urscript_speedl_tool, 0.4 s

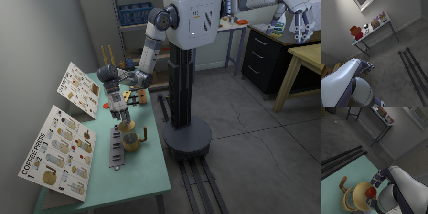R -212 577 647, -1 100 0, 40 1 -91, 34, tips 15 22 124, 24 71 125, 6 71 125, -10 40 66, -21 39 60. L 399 232 638, 0 100 0, -43 0 90, 96, tips 15 12 123, 21 -106 124, 4 -106 125, -13 -107 122, -28 -104 102. Base. Camera 776, -5 63 78, 100 8 0

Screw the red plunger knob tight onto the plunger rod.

speedl(in_tool([0.001, 0.004, 0.001, 0.00, -0.01, -1.97]), a=5) # right
rq_move(164) # right
set_thumb([0.000, 0.000, 0.000]) # right
set_index([0.000, 0.000, 0.000]) # right
set_middle([0.000, 0.000, 0.000]) # right
set_ring([0.000, 0.000, 0.000]) # right
set_little([0.000, 0.000, 0.000]) # right
speedl(in_tool([0.000, 0.000, 0.000, 0.00, 0.00, 0.00]), a=5) # left
rq_move(0) # left
set_thumb([0.000, 0.000, 0.000]) # left
set_index([0.000, 0.000, 0.000]) # left
set_middle([0.000, 0.000, 0.000]) # left
set_ring([0.000, 0.000, 0.000]) # left
set_little([0.000, 0.000, 0.000]) # left
set_base([0.000, 0.000, 0.000])
